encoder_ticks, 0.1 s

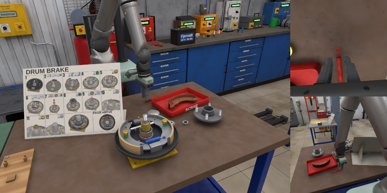R joints -23 31 0 132 -2 17 106, 380 147 35, 0 0 -100, -99 -16 0, 24. Torso joints 587. Camera 1232 -169 487, -84 31 -44, 37 93 -6
1786,2404,2053,3548,2031,2242,3252,24,587

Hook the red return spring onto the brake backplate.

1784,2430,2052,3545,2031,2218,3250,24,587
